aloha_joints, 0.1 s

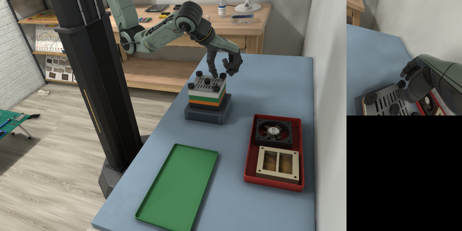R joints 15 9 109 33 -99 -52, 552 -4 156, -1 0 -100, 67 74 0, 38, tips 20 27 148, 31 84 150, 8 85 150, -13 49 79. Torso joints 757. Camera 876 -818 623, -46 66 -60, 86 50 -12
[0.262, 0.160, 1.910, 0.572, -1.720, -0.900, 0.33, 0.020, 0.027, 0.148, 0.031, 0.084, 0.150, 0.008, 0.085, 0.150, -0.013, 0.049, 0.079, 0.757]

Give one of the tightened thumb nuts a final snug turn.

[0.262, 0.155, 1.901, 0.571, -1.706, -0.909, 0.32, 0.020, 0.027, 0.148, 0.031, 0.081, 0.149, 0.008, 0.084, 0.150, -0.013, 0.049, 0.079, 0.757]
